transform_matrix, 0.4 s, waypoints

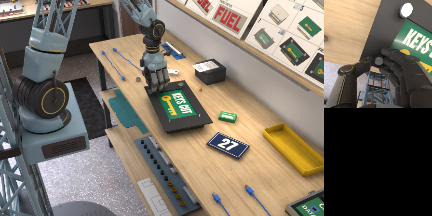R 529 212 78, 0 0 -100, 28 -96 0, 20, tips 0 -20 175, 30 16 176, 0 23 179, -30 15 176. Camera 98 -1019 869, 29 77 -57, 93 -37 -2
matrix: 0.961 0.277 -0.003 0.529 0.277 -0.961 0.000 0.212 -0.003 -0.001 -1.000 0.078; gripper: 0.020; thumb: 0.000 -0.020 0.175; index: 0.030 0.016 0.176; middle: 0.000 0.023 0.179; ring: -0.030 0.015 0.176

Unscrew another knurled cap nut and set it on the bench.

matrix: 0.485 0.874 -0.004 0.528 0.874 -0.485 -0.001 0.210 -0.002 -0.003 -1.000 0.079; gripper: 0.005; thumb: 0.000 -0.010 0.172; middle: 0.000 0.011 0.176; ring: -0.030 0.014 0.176
